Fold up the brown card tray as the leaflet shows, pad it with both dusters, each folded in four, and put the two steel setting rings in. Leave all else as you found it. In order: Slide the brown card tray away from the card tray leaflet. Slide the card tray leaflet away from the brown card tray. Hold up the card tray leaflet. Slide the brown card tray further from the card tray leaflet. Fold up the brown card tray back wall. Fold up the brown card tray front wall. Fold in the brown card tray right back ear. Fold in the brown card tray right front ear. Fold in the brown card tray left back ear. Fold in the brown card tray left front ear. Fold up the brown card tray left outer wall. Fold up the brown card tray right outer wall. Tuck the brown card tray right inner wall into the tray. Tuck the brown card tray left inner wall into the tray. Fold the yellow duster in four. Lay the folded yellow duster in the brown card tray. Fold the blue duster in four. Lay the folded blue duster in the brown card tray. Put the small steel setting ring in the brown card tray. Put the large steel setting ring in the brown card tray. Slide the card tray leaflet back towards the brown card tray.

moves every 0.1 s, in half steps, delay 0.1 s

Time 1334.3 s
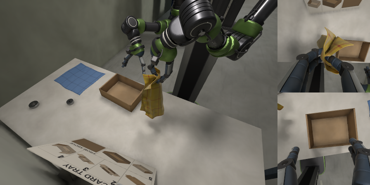C549 R494625397481594472418500557126t500425645i512574646m488574646e565585463 L521588335495600493417500556000t500507646i512495647m488496648e602573369

B505524500
B503514500
hold
hold
hold
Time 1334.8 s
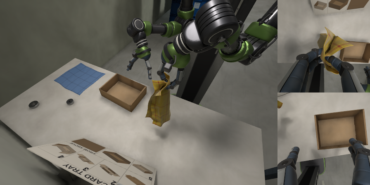C549 R498625392481594472418500557126t500425645i512574646m488574646e570585458 L525588330495600493417500556000t500507646i512495647m488496648e607573364

hold
hold
hold
hold
L484518530
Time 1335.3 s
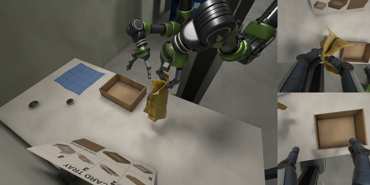C549 R498625392481594472418500557126t500425645i512574646m488574646e570585459 L525588330495600493417500556000t500507646i512495647m488496648e607573364

L466536557499500503500
L460550573497500503500
L469552567495500504500
L485552557
L496552545497500503500
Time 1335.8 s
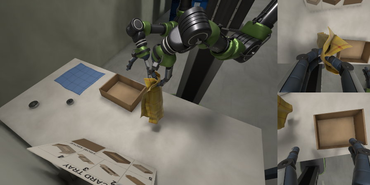C549 R498625393481594472418500557126t500425645i512574646m488574646e570585459 L518596342494599491417500556000t500507646i512495647m488496648e608575370

L506550538497500503500
L512546532497500505500
L528544523500500506500
L543542511502502508500
L566542496502502508500
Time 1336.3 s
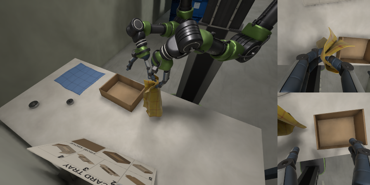C549 R498625392481594472418500557126t500425645i512574646m488574646e570585458 L521608349491599490417498556000t500507646i512495647m488496648e617580376

L583542482504502507500
L594542472504500505500
L594542466504500505500
L590544461508500506500
L587546458510502505500
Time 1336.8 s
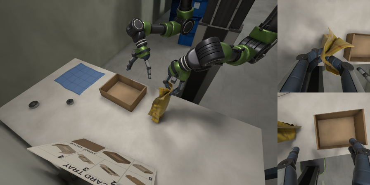C549 R498625392481594472418500557126t500425645i512574646m488574646e569585458 L540617344486599493418492557000t500507646i512495647m488496648e634585381

L587548456512502505500
L586550454512502505500
L586554452512500505500
L585556450512500505500
L585562450512500505500
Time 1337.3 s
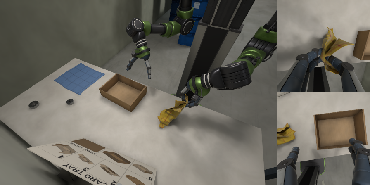C549 R498625392481594472418500557126t500425645i512574646m488574646e569585458 L558629334482598502419483556000t500507646i512496647m488496648e643586384

L583568451512502505500
L581574451511500503500
L580578454511500503500
L574576456511500503500
L567574460512500505500
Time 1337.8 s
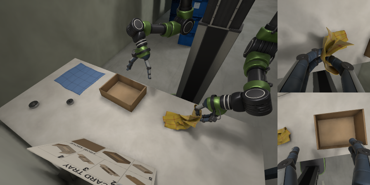C549 R498625392481594472418500557126t500425645i512574646m488574646e569585458 L574643324478597511420476555000t500507646i512496647m488496648e644586383

L558568463509500503500
L552562467506500505500
L547558468503500503500
L543554472503500503500
L538550475503500503500
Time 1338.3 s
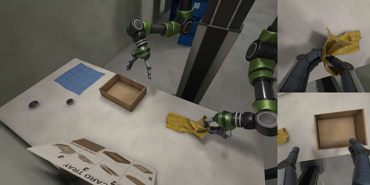C549 R498625392481594472418500557126t500425645i512574646m488574646e569585458 L587659316474595517421469553000t500507646i512496647m488496648e643585374

L535548478501500504500
L529544480501500504500
L526540483501500504500
L515526489
L510512497
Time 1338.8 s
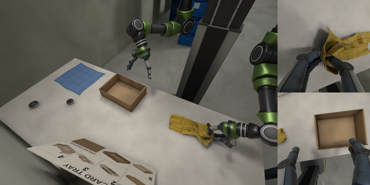C549 R498625392481594472418500557126t500425645i512574646m488574646e569585458 L593668312471594519422466553000t500507646i512496647m488496648e642583367

L503502501500500500500
hold
L501498502
hold
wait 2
L498500501
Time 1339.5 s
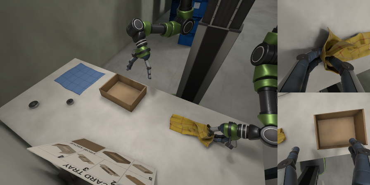C549 R498625392481594472418500557126t500425645i512574646m488574646e569585458 L593669312471594519422465553000t500507646i512496647m488496648e642583366

hold
hold
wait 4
L508498498499500498500
L514496491496500495500t500485493i500511495m500512494
L519496488496500493500t500498497i500499498m500499497
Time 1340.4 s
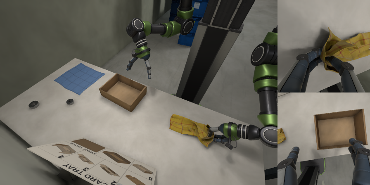C549 R498625392481594472418500557126t500425645i512574646m488574646e569585458 L594669311472594519422467553000t500507646i512496647m488496648e642583366

L519494488496500493500t500500499i500498499m500498499
L520494490496500493500t500510499i500489499m500488499
L520494490496500493500t500506500i500494500m500493499
L521492487494500494500t500512500i500488500m500487499
L523492486493500492500t500504500i500495500m500495500
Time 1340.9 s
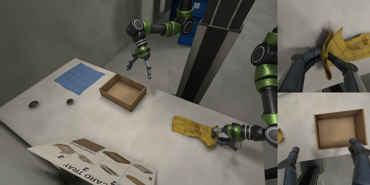C549 R498625392481594472418500557126t500425645i512574646m488574646e569585458 L598668308477596515420473554013t500515645i512486646m488486646e643583366

L523490486493500490500t500508501i500491501m500492501
L523488486492500488500i500495501
L519486488492500488500t500506500i500494500m500494500
L514482491492500488500
L506474498492500488500t500503500i500496500m500496500
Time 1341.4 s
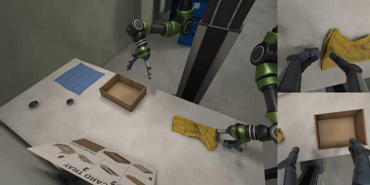C549 R498625392481594472418500557126t500425645i512574646m488574646e569585458 L603665305485598510418482555030t500524645i512477647m488477646e643584368

L501464504490500488500t500504500i500496500m500496500
L500450506489500487500
L499440509489500487500t500504500i500496500m500496500
L497436511491500486500
L498438513491500486500t500503500i500497500m500497500
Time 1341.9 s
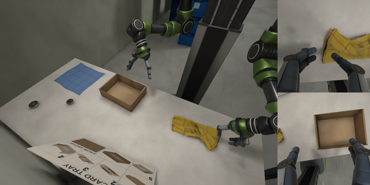C549 R498625392481594472418500557126t500425645i512574646m488574646e569585458 L603655306495600503417495556041t500529646i512472647m488472646e644585376

L496444514
L492450515i500498500m500498500
L485456519
L480460523t500502500i500498500m500498500
L474462529
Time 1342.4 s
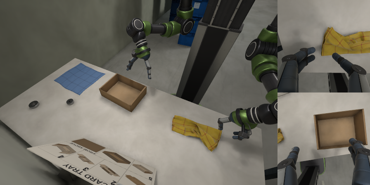C549 R498625392481594472418500557126t500425645i512574646m488574646e569585458 L601644309500600500417500556045t500532646i512470647m488469646e645586380

L468464533t500502500i500498500m500498500
L465466536
L465472536
L475482527500500500500
hold
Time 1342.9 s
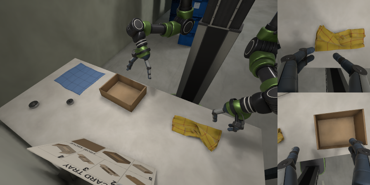C549 R498625392481594472418500557126t500425645i512574646m488574646e569585458 L594638316500600500417500556049t500533646i512468647m488468646e645586384

L497496505
hold
hold
R520504485500488506500t500504500i500496500m500496500 L503502501494512502500
R540512466502476514500t500503501i500497501m500497501 L505504503487524504500
R555516455502466518500t500503500i500497500m500497500 L508506504480532504500
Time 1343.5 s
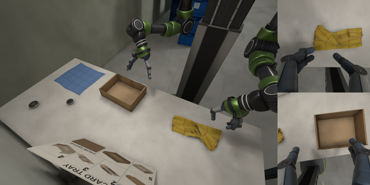C549 R499625392481594472417500556126t500426646i512572647m488573646e570585459 L593637316500600499418500557049t500533646i512468647m488468646e645586384

R558518452502464520500t500508500i500491500m500491500 L509506503480534504500
R556518453502464518500t500503500i500499500m500499500 L509506503480534504500
R556518453502464518500t500505501i500496501m500496501 L509508503481534506500
R553518456502464518500t500504500i500495500m500495500 L508508504481534506500
R552518458500464519500t500510499i500490499m500489499 L509510503480534504500t500499500i500501500m500501500
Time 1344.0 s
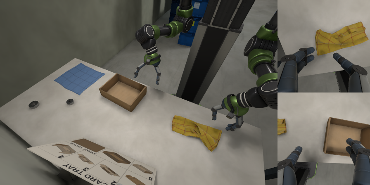C549 R512630380475591467406484529115t500434646i512566647m488566647e570584465 L595639316493599484437508577049t500533646i512468647m488468646e648586389

R552520460500464519500t500509499i500491499m500490499 L509510503480534504500
R551520461502464518500t500510499i500490499m500490499 L510510505480534504500
R551520463502464518500t500504500i500499500m500499500 L510510505481534506500
R547520464502464518500t500504500i500496500m500496500 L510510505481534506500
R546522467502464518500t500503500i500496500m500496500 L509512503480532504500
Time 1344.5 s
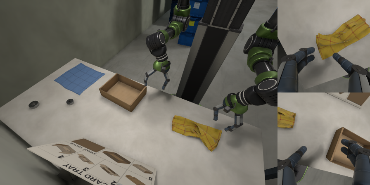C549 R523634371471588461405470503090t500446646i512554647m488553646e566584468 L596642316484595473458518589047t500532646i512469647m488468646e650586394

R545520469502466520500t500510500i500488500m500490500 L510514505480532504500
R545520471505466517500t500503500i500498500m500498500 L508512504485530500500
R546520473509468514500t500507500i500495500m500494500 L508512506490528495500t500499500i500501500
R543520472512468511500i500495500m500495500 L508514506493526492500m500501500
R543522472513468508500t500505500i500495500 L508516506495526491500
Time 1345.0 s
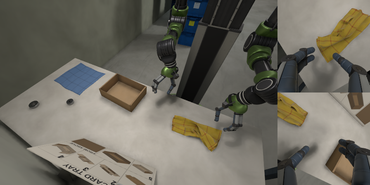C549 R533639364470585457412458478074t500454646i512546647m488545646e561585465 L598644317477591467479529594047t500532646i512469647m488468646e652586397

R542522474515468508500t500505500i500495500m500495500 L510516505495524491500
R542522474516468510500t500505500i500495500m500495500 L510516505495524491500t500499500
R543522476514468510500t500505500i500495500m500495500 L511516507494524489500i500501500m500501500
R541520477514468510500t500505500i500495500m500495500 L509516508494526489500
R539522477514468510500t500501500i500499500m500499500 L509518508494526489500
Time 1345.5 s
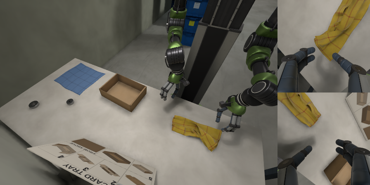C549 R542644358474588459424455453059t500462646i512538647m488538646e558586457 L600648318477592468499533594045t500531646i512470647m488469646e651586396

R539522477514468510500t500505499i500496500m500496500 L509518508495524491500t500499500
R537524478514468510500t500503500 L511520507495524491500m500501500
R536524480514468510500t500503500i500498500m500498500 L509520508495524491500i500501500
R533524483514468510500t500507499i500495499m500495499 L509522508494526489500
R528524483514470510500t500504500i500495500m500495500 L507522508494526489500
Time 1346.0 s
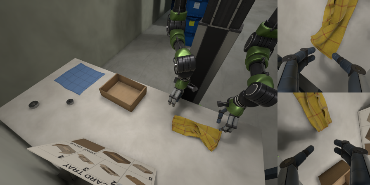C549 R550649353476590463442456432051t500467645i512534647m488534646e557586447 L602653319478592469520536591043t500530646i512470647m488470646e652586396

R527526485516470510500i500495500 L507522508494524489500
R524526484515470508500t500502500i500498500 L507522508495524491500t500499500i500501500
R520530485513472502500t500507498i500495499m500495499 L507524508501518489500m500501500
R519532486511476494500t500501500i500499500m500499500 L506526511507514487500
R514534485512478490500t500504500i500496500m500496500 L505528509510508486500
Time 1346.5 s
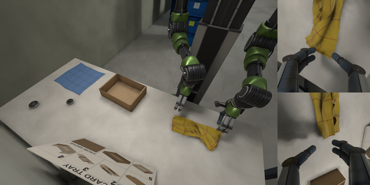C549 R556656350479592467461461416037t500474644i512528646m488528646e558585438 L603658321480593470538535586042t500530646i512471647m488471646e651586395

R512534486511480488500t500499501i500500501m500500501 L505528509510506486500t500499500i500501500
R508534487511480488500t500504500i500497500m500497500 L504528507510506486500m500501500
R505532490511482488500t500499500i500500501m500500501 L502526506510506486500
R503528495508486493500t500498500m500499500 L501522504511504488500
R501524497505494496500t500498501i500499500 L501518502512502492500
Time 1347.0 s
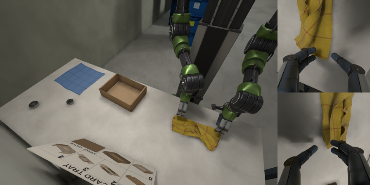C549 R558664347491596473472472408034t500475645i512526647m488526647e557583429 L604665322488597479545524586040t500529646i512472647m488472646e648586389

R500520500i500499500 L501514502511500494500
R500518500i500498499 L500512500511500494500
R500516500502500499500t500501500i500499500m500499500 L498510501509500495500
R499512498t500505500i500495500m500496500 L498510501509500495500
R499508496t500503499i500498500m500498500 L498510501509500495500
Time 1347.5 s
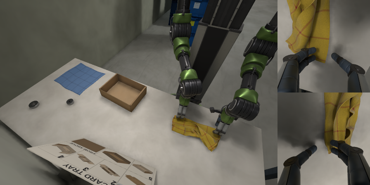C549 R558668346492597475473474407034t500474646i512525647m488525647e557582425 L604668322493599487547515587040t500529646i512472647m488472646e644586383

R499506496t500507498i500495499m500495499 L501510502509500495500
R498504494t500505500i500495500m500495500 L501508502509500495500
R496502493 L501506502509500495500
R495502491504500499500t500503501i500496500m500496500 L501506502507500496500
R497500490510500497500t500501500i500498500m500499500 L500504500
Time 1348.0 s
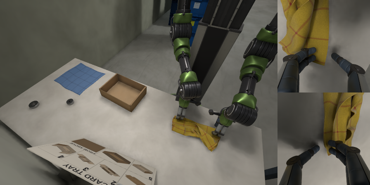C549 R558669345493597475473474407021t500481645i512519647m488520646e557582424 L604670322496600493547508588040t500529646i512472647m488472646e642585380

R497502490513500496500t500506498i500495499m500495499 L500502500503500497500
R498502492513500496500t500501500i500499500m500499500
Rt500505499i500496499m500496499
Rt500499501i500500501m500499501 Lt500501500
Rt500503499i500497499m500498499 L499500503
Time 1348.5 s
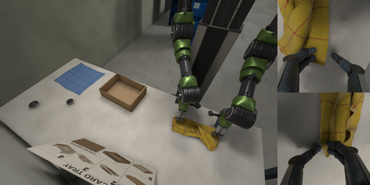C549 R557670343495598483472482406012t500486645i512514646m488515646e556579415 L604671322498600496547504588040t500529645i512472647m488472646e641585377

Rt500498501i500501501m500500501
Ri500501500
hold
hold
R500500500502500499500 L500500500t500498500i500502500m500501500
R500502500 L500502500t500494499i500505499m500504499
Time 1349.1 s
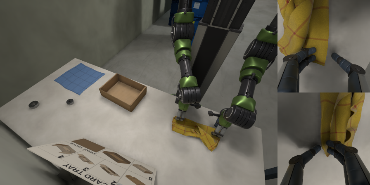C549 R557670343495598483472483406014t500484646i512515646m488515647e556579415 L604671322498600496547504588040t500529645i512472647m488472646e640585377

R500502500502500499500 L499502498t500490497i500508498m500507498
R499504503502500499500 L499502498t500491498m500507499
R499502503504500499500 L499502498t500491498i500508499m500508499
Rt500501500m500499500 L497500499t500492498i500507499m500508499
R501502502504500499500t500503499i500498499m500496499 L497500499t500492498i500507499m500507499
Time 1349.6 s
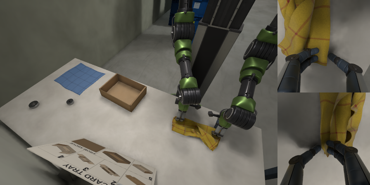C549 R557671343496599486472485405013t500485645i512515646m488515647e556577413 L604671321498600496547504588019t500517643i512482645m488481645e640585376

Rt500507498i500495499m500494498 L497498499t500494499i500506499m500506499
R501500502502500499500t500507497i500494498m500494497 L499498498t500495499i500505499m500506499
R501498502502500499500m500495498 L499498498t500496499i500505499m500505499
R501498502504500499500t500502500i500498500m500498500 Lt500496499m500505499
Rt500499501i500500501m500500501 L498498501t500496499i500504499
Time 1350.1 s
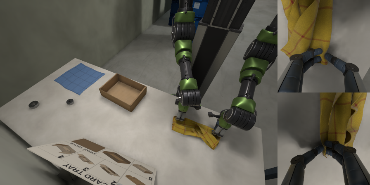C549 R557671342496599488472487405000t500492642i512509645m488509644e556577411 L604671321498600496547504588005t500510641i512489644m488488644e640585376

R499498503504500499500i500501501 L497500499t500496499m500504499
R498498501t500500501i500499500m500499500 L497500497t500496499m500504499
R499498496t500505499i500496499m500496499 L497498497t500496499i500504499
R499498496t500509496i500493497m500493497 L496498495t500496499m500503500
R499498496t500509496i500493497m500493497 Lt500496499
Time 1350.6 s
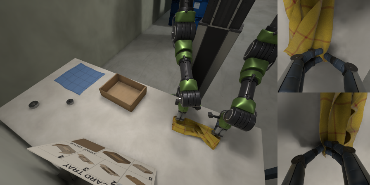C549 R557671342497599490472489405000t500493643i512508645m488507645e556576409 L603671320498600496547504588000t500508642i512490644m488492643e639584375

Rm500493498 Lt500495499i500505500
Ri500494498 Li500505499m500502499
Lt500494498i500506499m500503499
Lm500504499
hold
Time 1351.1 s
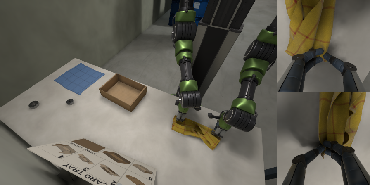C549 R557671341497599490472489405000t500494643i512507645m488506645e556575408 L603671319498600496547504588000t500507643i512491645m488493644e639584374

Ri500494498 Lt500494498i500506498
Lm500504499
hold
Lt500493497i500507498m500505498
Rm500493497
R499500504
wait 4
R499492504498502501500 L500494500497502503500
R499484504494506502500 L498484501493502504500
